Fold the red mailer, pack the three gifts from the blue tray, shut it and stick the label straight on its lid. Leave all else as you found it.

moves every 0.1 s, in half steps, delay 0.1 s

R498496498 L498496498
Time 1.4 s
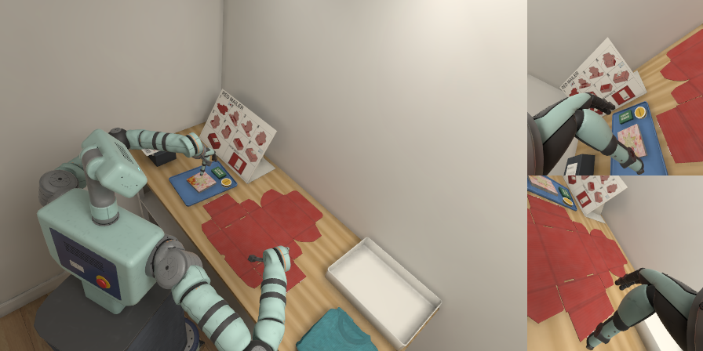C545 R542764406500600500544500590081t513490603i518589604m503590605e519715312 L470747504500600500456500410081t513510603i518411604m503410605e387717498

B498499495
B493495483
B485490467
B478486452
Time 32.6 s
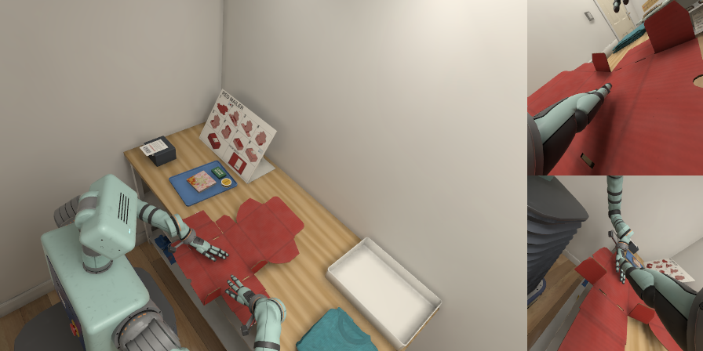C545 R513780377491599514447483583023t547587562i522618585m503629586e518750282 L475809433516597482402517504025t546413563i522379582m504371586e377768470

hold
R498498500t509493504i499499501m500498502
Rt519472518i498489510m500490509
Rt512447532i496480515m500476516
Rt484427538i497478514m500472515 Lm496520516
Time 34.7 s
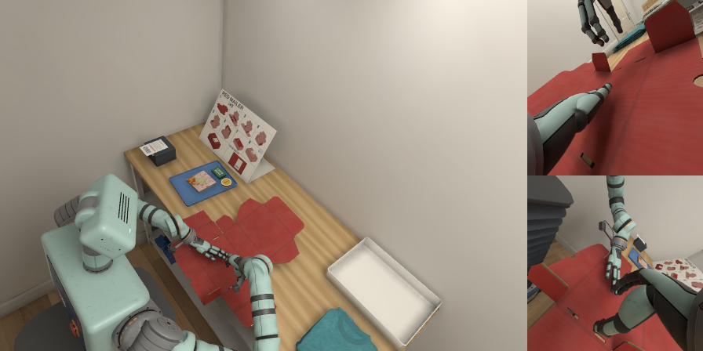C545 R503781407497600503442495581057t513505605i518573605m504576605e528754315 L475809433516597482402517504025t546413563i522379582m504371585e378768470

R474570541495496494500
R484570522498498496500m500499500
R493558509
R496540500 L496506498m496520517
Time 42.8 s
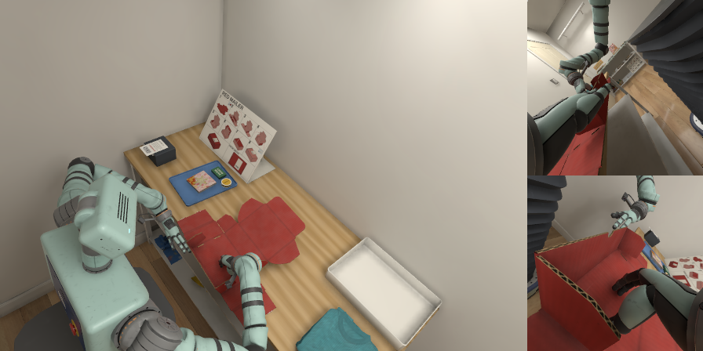C545 R498800415500600501440499580056t513506604i518574605m502575605e522765326 L446800443520596481431527567024t546412562i523380581m506371587e355740479

Rm501507501 L513486513m497500499
Rt499498500 Lm496500499
Rm501507501 L496502498498498498500m495498497
L485512491493496493500m495495494
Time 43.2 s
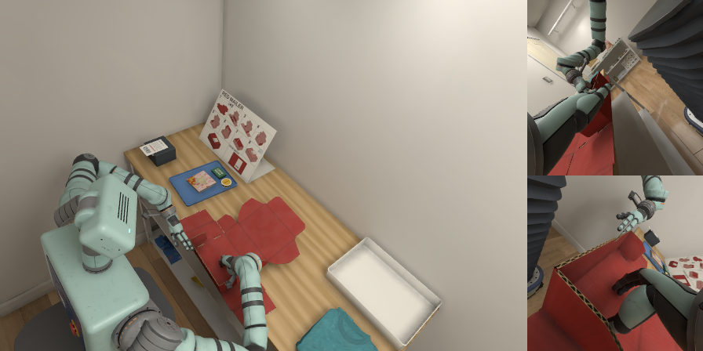C545 R499800415500600501440499580056t513506604i518574605m502575605e522765326 L447798445516597484431523569023t546412562i523380581m506373588e359737482

Rt499497500m502506501 L469522491487494487500m495495494
L457528494482492484500m495496495
L449526513484492486500
Rt499496500 L447518534489494489500m496500499e447506469
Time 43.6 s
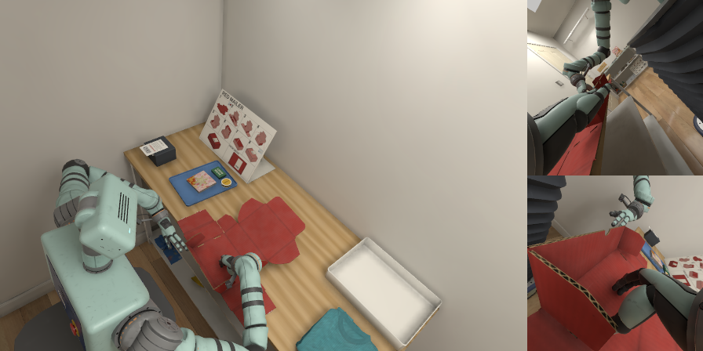C545 R499800415500600501440499580056t513506604i518574605m503575605e522765326 L440803444527593476431536563026t546412562i523380581m503368582e350741477

Rm502505501 L456506539m498500500
L469498535m500501501
Rt499496500 L484498520500500500500m503502503
Rm501504501 Lm503503504
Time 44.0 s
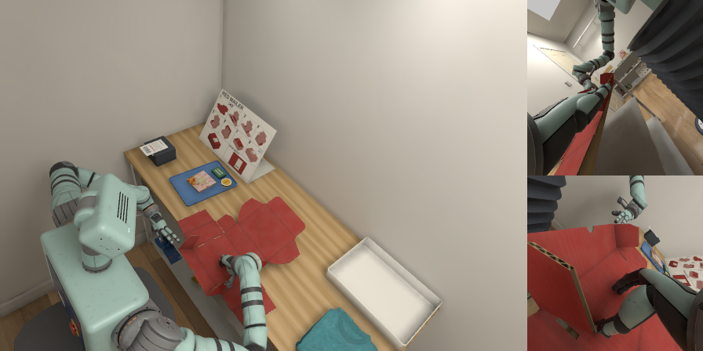C545 R498800416500600501440499580057t513505604i518574605m504576605e522765326 L432805451531591473431541560026t546412562i523380581m501369582e341741472

Rt498496500m501503501 L500498500
hold
hold
Rt498496500m501502502 L505494510500500502500
L511490527500500504500
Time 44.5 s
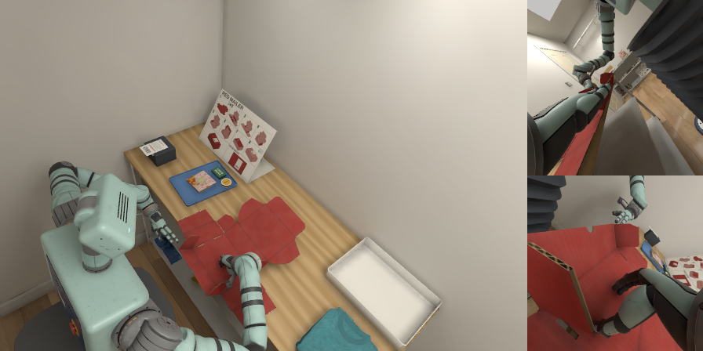C545 R498800416500600501440500580058t513505605i518574605m503576605e522764327 L431805452531591473432541560024t546412562i523380581m503371586e341740472

L521486552499498508500e521508512
Rt499500500i500498500m501500500 L532484573499496512500e536510518
Rt500506500i500495500m500498500 L545486582500496516500
Rt501512500i500492500m500496500 L559488582500498516500
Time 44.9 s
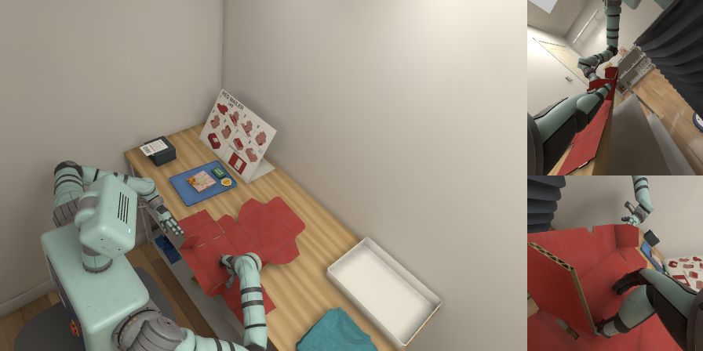C545 R498800416500600501440499580059t512503605i518574605m503576605e522765326 L435803463526593472429537559024t546412562i523380581m503371586e346741475

Rt501514500i500493500m500495500 L567494580500496516500
Rt501512500i500495500 L570502575500496516500
Rt501508500i500499500 L572514571500496516500
Rt500504500i500501500m500498500 L573524569502496516500
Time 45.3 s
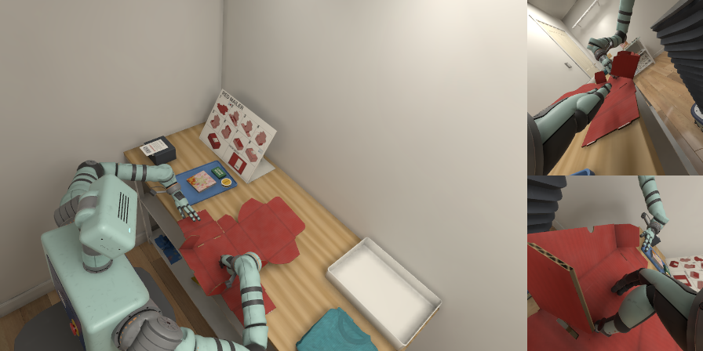C545 R498800415500600500440500580052t512507605i517569605m503574605e522764327 L449802481515595471423529557024t546412562i523380581m503371586e364745481

Rt500502500i500502500m500499500 L575530565502496516500e626532495
Rt500501500 L574534555502496516500e639530482
Rt500499500i500503500 L569530527502496516500
Rm500500501 L564518497503498514500
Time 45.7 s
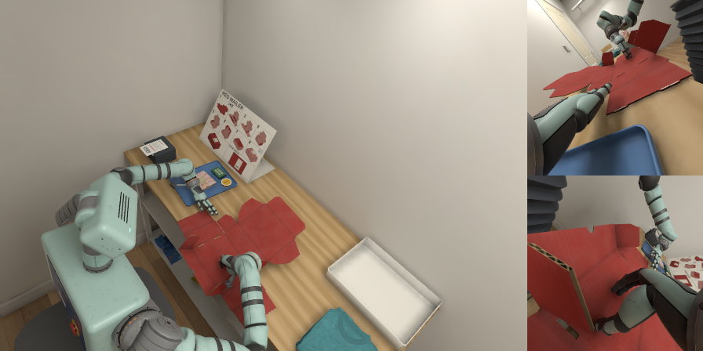C545 R498800416500600500440500580051t513508605i517569605m503573605e522764327 L464809495504595470419521555024t546412562i523380581m503371586e391752480

L542496478505498512500
Rt500498500i500504500 L517478466507500509500
L496460466508502503500
L485446469510504499500m499502502
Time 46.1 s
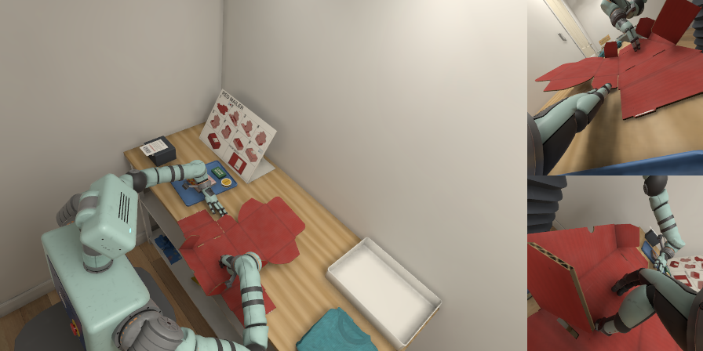C545 R498800415500600500440500580052t513508605i517571605m503574605e522764327 L473808493496596472417513554025t546412562i522380581m504370584e400750479

Rm500501500 L486444463512504499500m500501501
L493446456512506499500i501500500
Rt500498500 L505456451512506499500m500499499
L519468446512506499500
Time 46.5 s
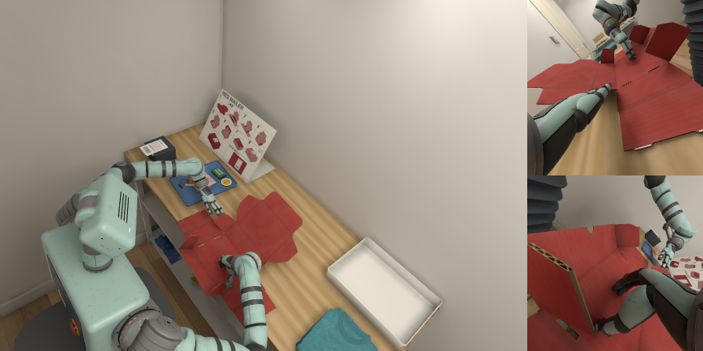C545 R498800416500600500440500580053t512507605i517573605m503573605e522764327 L471797485496598481419508558024t546412562i522381582m503372586e389745483

L531482447512506499500i501499499
L541496450512506497500
L544512457512506497500i500499499m501500500
L542526463510506499500
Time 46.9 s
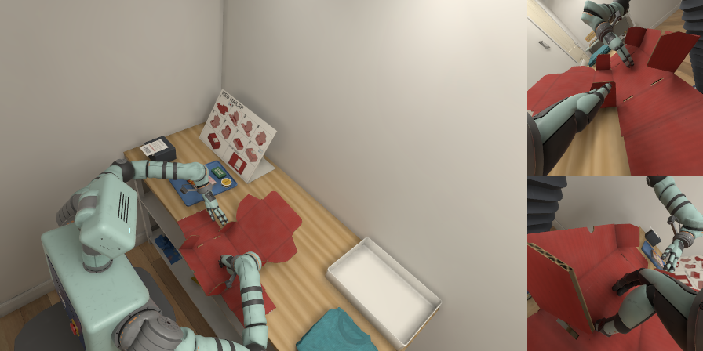C545 R498800416500600500440500580053t512507604i517573605m503573605e522764327 L477793475497600491421504562024t546412562i523380582m503371586e390743483

L535534470510504499500
L526538479510502499500
L517536486508502499500
L509528491506502499500
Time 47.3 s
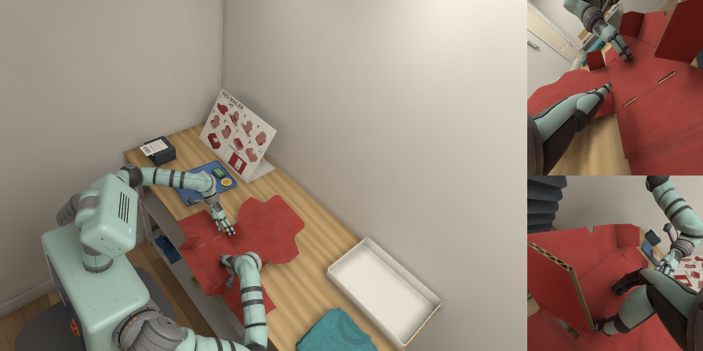C545 R498800416500600500440500580053t512507604i517573605m503573605e522764327 L485800469498600498423500564025t546412562i523380581m504371585e398747481

L503516494
L502506498
L500500500m502503503
L498494502500500502500
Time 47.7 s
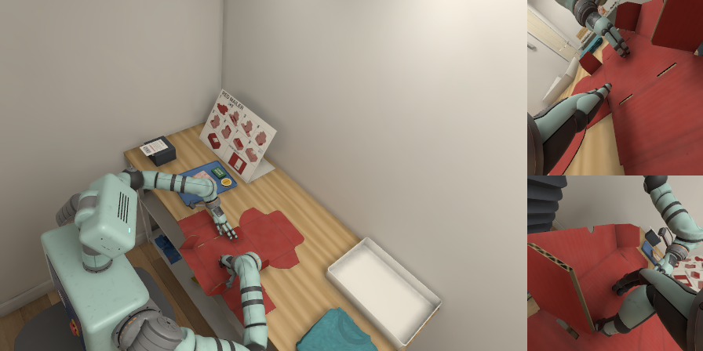C545 R498800416500600500440500580053t512507604i517573605m503573605e522764327 L486804468500600500424500564025t546412562i523380581m503369583e399750480

L495480511496500504500m502503504
L490464521494498505500
L485460534492498503500m501502503
L478464540488498503500
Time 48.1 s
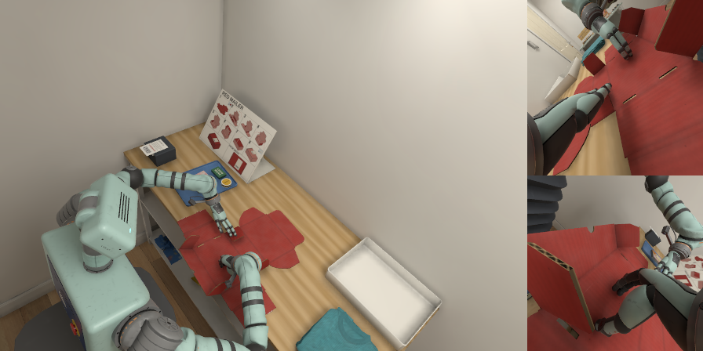C545 R498800415500600500440500580053t512508604i517573605m503574604e522764327 L485800470498600497423500564024t546412562i523380581m505371586e398747481

L474474545488496503500m499500500
L471484545490496501500m499499498e485486508
L461480548492496501500
L453470551
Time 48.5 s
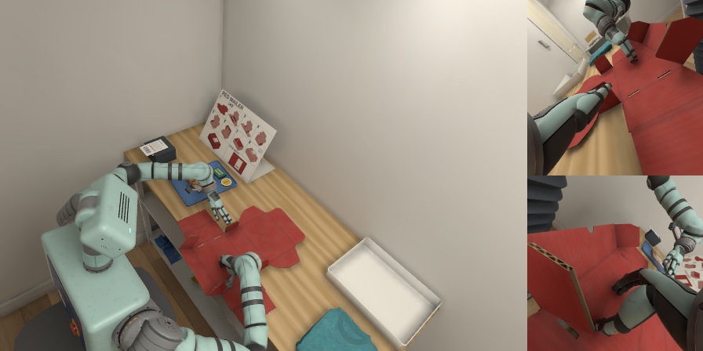C545 R498800415500600500440500580053t512508604i517573605m503574604e522764327 L479795480497599489422505562024t546412562i523380581m504372587e394744483

L452466545498500502500
L456466537
L470474523
L487486509
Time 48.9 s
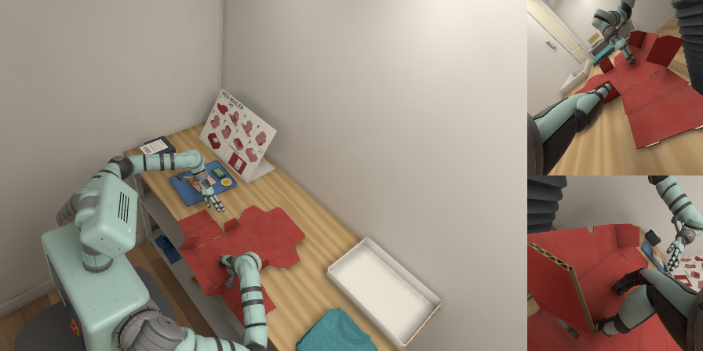C545 R498800416500600500440500580053t512507604i517573605m503573604e522764327 L469788490497599486421506561024t546412562i523380581m504372586e387739485

L496494502
L500496500
hold
hold
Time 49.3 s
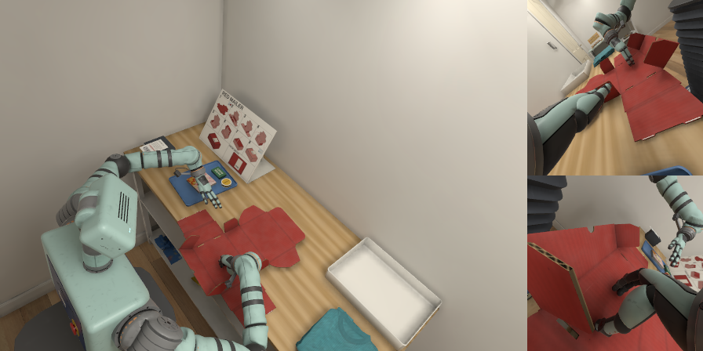C545 R498800416500600500440500580053t512507604i517573605m503573604e522764327 L467786492496599486421506561024t546412562i523380581m504372586e385738485

hold
hold
hold
L502496498
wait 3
Lt507504502i499503503m499501501
Lt519523514i498509510m499508508
Lt515548530i496521519m499517514
Lt491570538i496523517m500529516
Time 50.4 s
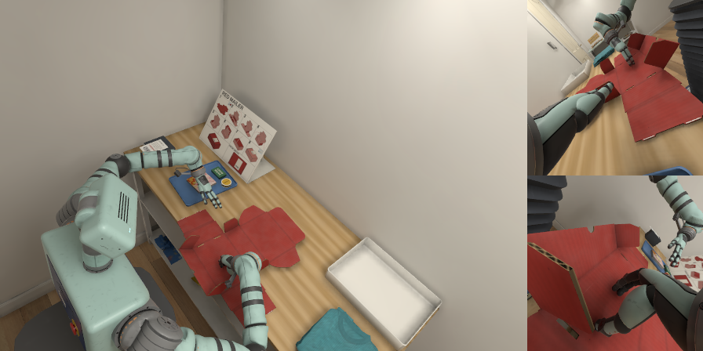C545 R498800416500600500440500580053t512507604i517573605m503573604e522764327 L467786491496599486421506561027t553417565i522382585m504374588e385738485

Lt453579529i497522513m500528512
Li499513507m500520506
Lt465530502m500511502
Lt486513498
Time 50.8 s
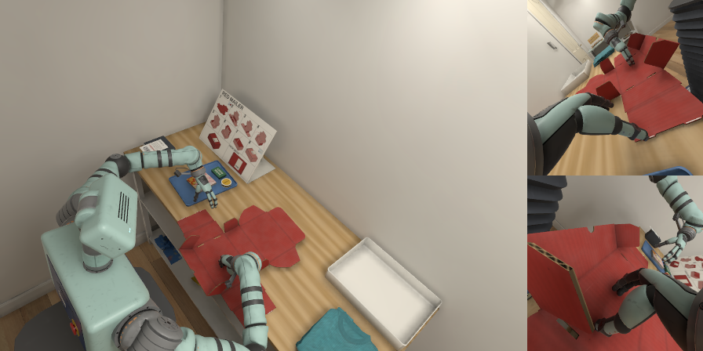C545 R498800416500600500440500580053t512507604i517573605m503573604e522764327 L467786492496599486421506561079t528498606i518408603m503405604e385738485

L502498498t494500500i500506502m500504501
L506498495496496500500t498492500i500511501m500508500
L511496493490490503500t499489500i500512501m500512500
L519494490481482508500t499496500i500505500m500511500
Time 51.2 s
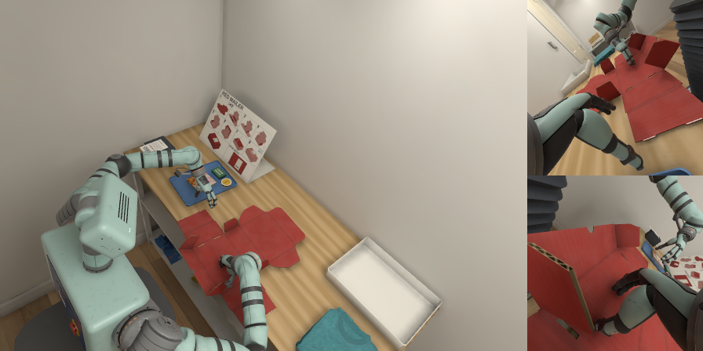C545 R498800416500600500440500580053t512507604i517573605m503573604e522764327 L467786491497599485420506560079t513505605i518416605m503412605e386738485

L527494487473474511500t499497500i500503500m500505500
L533496485469470511500t500498500m500500501
L535494484467468511500t500491500i500506500m500501500
L534494482465466512500t500499500i500501500m500502500
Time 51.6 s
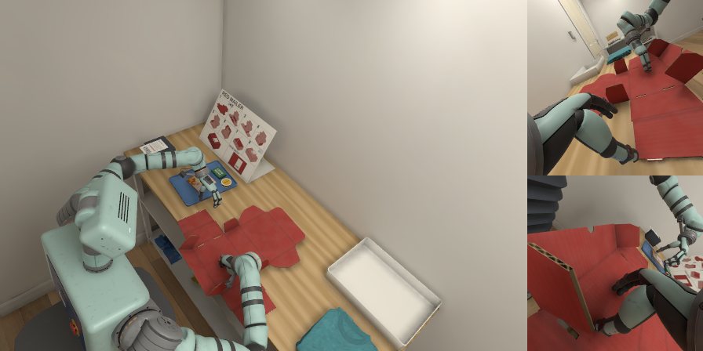C545 R498800416500600500440500580053t512507604i517573605m503573604e522764327 L472786488494594466410510543064t513499605i518423605m503421605e391740485

L534494482465466512500t500495500i500504500m500504499
L534494482465466512500t500503500i500498500m500501500e517532486
L534494482465466512500e514538484
L532496483465466512500e511528487
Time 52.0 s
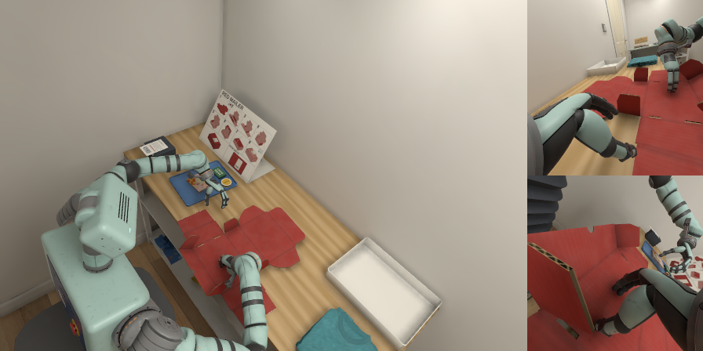C545 R498800416500600500440500580053t512507604i517573605m503573604e522764327 L480784484498581441402509516057t513494605i518426606m504424605e395744483

L532496483467466511500e507526487
L532496481465466512500e505526487
L532496481465466512500e501520492
L532498481465466512500
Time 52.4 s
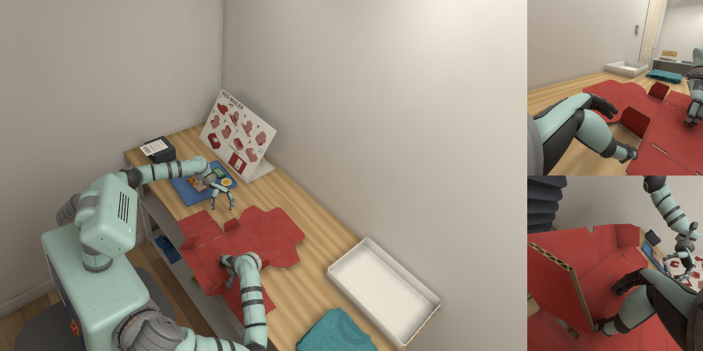C545 R498800416500600500440500580053t512507604i517573605m503573604e522764327 L488783480509562422401501489061t513497605i518424606m504423605e396750480

L530500479465466512500
L528502475465466512500
L523506471465466514500
L521508468467466511500
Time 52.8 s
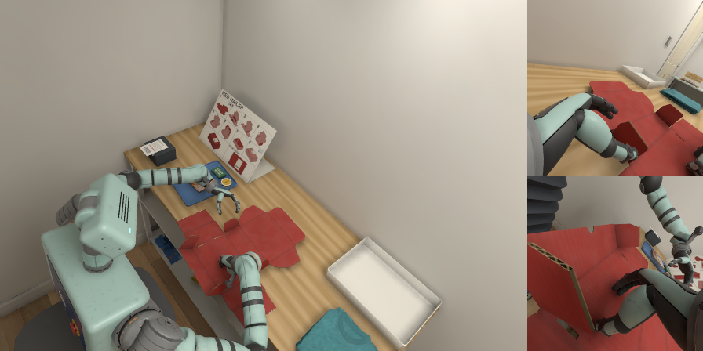C545 R498800416500600500440500580053t512507604i517573605m503573604e522764327 L495783475526541413407485466061t513497605i518424606m504423605e395753479

L519510468467466511500
L519510466465468512500
L517508466467468511500
L513506469473474509500
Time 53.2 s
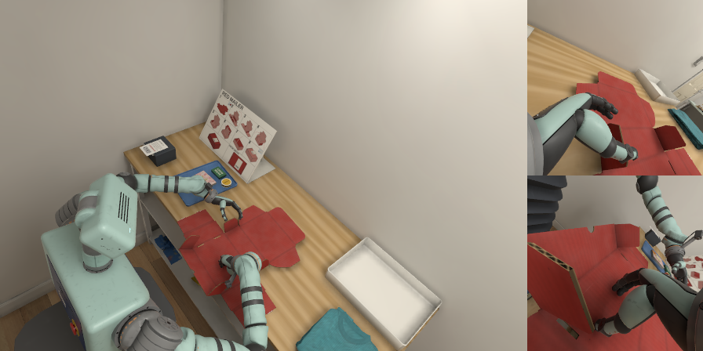C545 R498800416500600500440500580053t512507604i517573605m503573604e522764327 L500784468545521413420466450061t513497605i518424606m504423605e391756478

L505502473481480506500
L494498479490488503500
L484494482498496498500
L478488482505500491500
